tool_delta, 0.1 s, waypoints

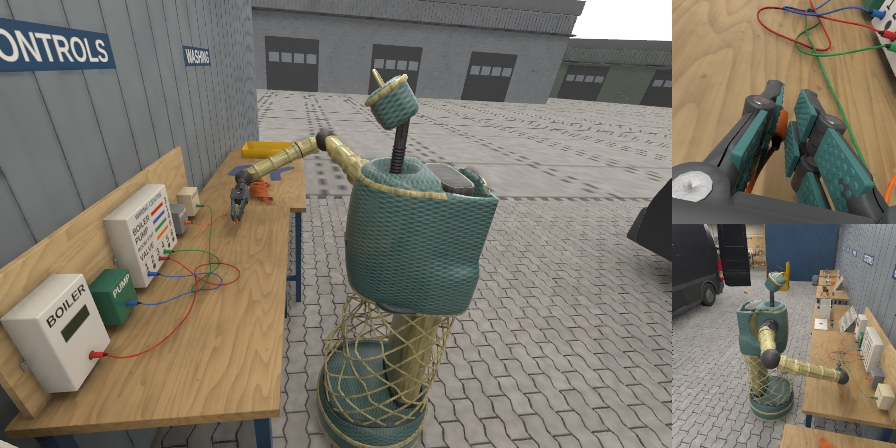R -437 656 1280, 4 49 -87, -100 0 -4, 14. Base. Camera 753, 3 47 88, 100 -6 0

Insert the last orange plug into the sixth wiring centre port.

R515510512484494508486 B500500500
